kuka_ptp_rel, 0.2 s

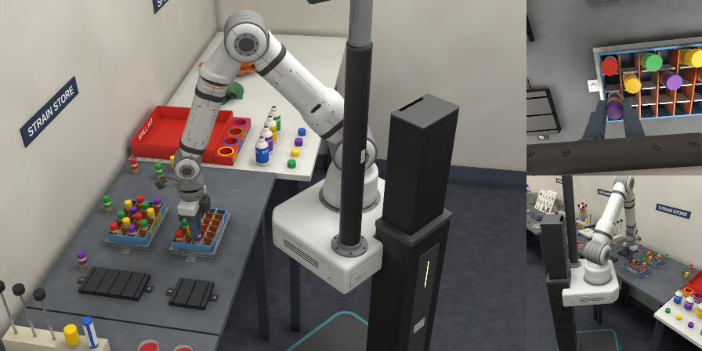R joints -52 34 125 0 21 16, 319 333 77, 0 0 -100, 59 -81 0, 21. Torso joints 532. Base. Camera -846 1051 1190, 63 -52 -57, -66 -75 -4

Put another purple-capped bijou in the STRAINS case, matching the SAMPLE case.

PTP_REL {A1 0.07, A2 1.43, A3 -0.13, A4 0.00, A5 -1.29, A6 -0.07}
GRIP(12.9)
